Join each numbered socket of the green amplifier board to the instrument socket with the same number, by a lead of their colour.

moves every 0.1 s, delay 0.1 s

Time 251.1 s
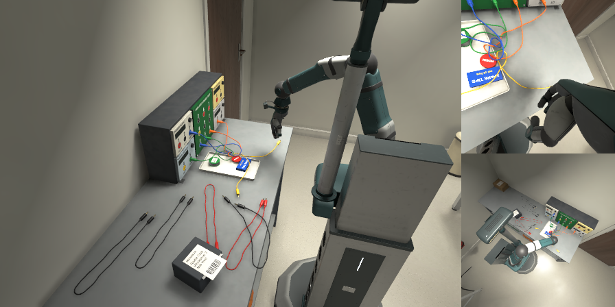C536 R554682530509579440490561579011t517528606i517566608m506543574e608579483

B456500500
B466500500
B477500500
B490500500
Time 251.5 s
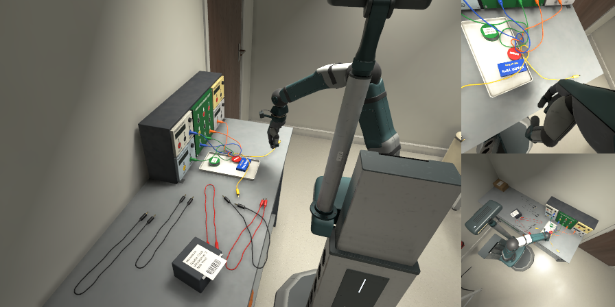C536 R548682511509579440490561579011t517528606i517566608m506543574e602579464

B498500503
B501500511
B500500521
B500500531
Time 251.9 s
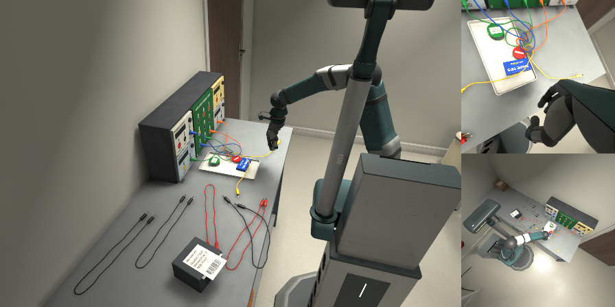C536 R547682508510579440489561578011t517528606i517566608m506543574e601579461

R499500499 B500500539
B500500547
B500500554
B500500561
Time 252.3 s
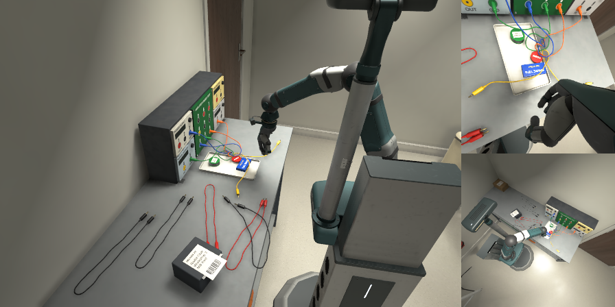C536 R537682498516579441480561577011t517528606i517566608m506543574e596579458

B500500567
R500500499 B500500572
B500500575
B500500578
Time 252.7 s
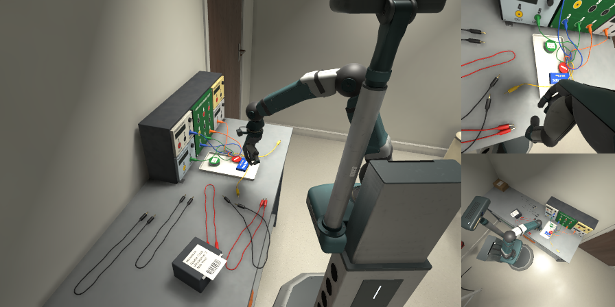C536 R522682479528579446465561571011t517528606i517566608m506543574e588579452

B500500579
B500500580
B500500580
B500500578
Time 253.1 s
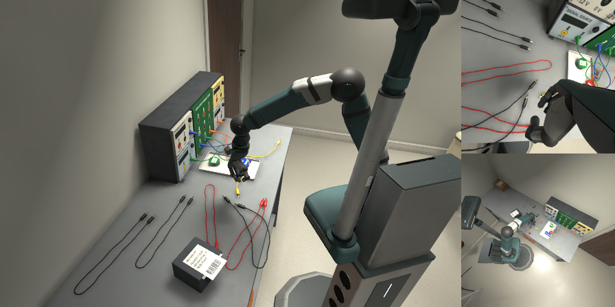C536 R511682453540579454449561560011t517528606i517566608m506543574e581579442

B500500576
B500500571
B500500566
B500500559
